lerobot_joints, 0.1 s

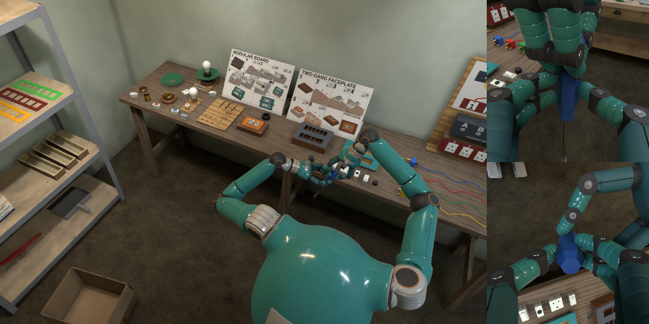R joints 107 23 -51 76 100 -95 -9, 443 125 1075, -15 33 -93, 7 94 32, 16, tips 0 -18 145, 12 15 146, -12 16 147. L joints 29 53 6 128 96 -61 66, 437 145 1045, 38 -86 -34, -92 -40 0, 20, tips 0 19 145, 12 -18 146, -12 -18 146. Torso joints 450. Base. Camera -560 -48 2171, 58 36 -73, 52 -85 0
{"right_j1.pos": 107.2, "right_j2.pos": 23.2, "right_j3.pos": -51.5, "right_j4.pos": 76.3, "right_j5.pos": 99.6, "right_j6.pos": -95.1, "right_j7.pos": -9.2, "right_grip.pos": 13, "right_thumb_x.pos": 0.0, "right_thumb_y.pos": -17.8, "right_thumb_z.pos": 145.1, "right_index_x.pos": 11.5, "right_index_y.pos": 14.9, "right_index_z.pos": 146.4, "right_middle_x.pos": -11.5, "right_middle_y.pos": 15.8, "right_middle_z.pos": 146.5, "left_j1.pos": 28.5, "left_j2.pos": 53.0, "left_j3.pos": 6.3, "left_j4.pos": 128.2, "left_j5.pos": 95.8, "left_j6.pos": -60.6, "left_j7.pos": 66.5, "left_grip.pos": 16, "left_thumb_x.pos": 0.0, "left_thumb_y.pos": 18.9, "left_thumb_z.pos": 145.0, "left_index_x.pos": 11.5, "left_index_y.pos": -17.9, "left_index_z.pos": 146.0, "left_middle_x.pos": -11.5, "left_middle_y.pos": -17.8, "left_middle_z.pos": 145.7, "t1.pos": 449.6, "forward.pos": 0.0, "left.pos": 0.0, "turn_left.pos": 0.0}

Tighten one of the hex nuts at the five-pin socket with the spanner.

{"right_j1.pos": 107.2, "right_j2.pos": 23.1, "right_j3.pos": -51.5, "right_j4.pos": 76.2, "right_j5.pos": 99.6, "right_j6.pos": -95.1, "right_j7.pos": -9.3, "right_grip.pos": 1, "right_thumb_x.pos": 0.0, "right_thumb_y.pos": -9.2, "right_thumb_z.pos": 142.0, "right_index_x.pos": 11.5, "right_index_y.pos": 9.9, "right_index_z.pos": 144.5, "right_middle_x.pos": -11.5, "right_middle_y.pos": 8.9, "right_middle_z.pos": 144.2, "left_j1.pos": 28.5, "left_j2.pos": 53.0, "left_j3.pos": 6.4, "left_j4.pos": 128.1, "left_j5.pos": 95.9, "left_j6.pos": -60.6, "left_j7.pos": 66.4, "left_grip.pos": 4, "left_thumb_x.pos": 0.0, "left_thumb_y.pos": -1.2, "left_thumb_z.pos": 136.4, "left_index_x.pos": 11.5, "left_index_y.pos": -1.6, "left_index_z.pos": 139.5, "left_middle_x.pos": -11.5, "left_middle_y.pos": -1.7, "left_middle_z.pos": 139.2, "t1.pos": 449.6, "forward.pos": -0.1, "left.pos": 0.2, "turn_left.pos": 0.0}
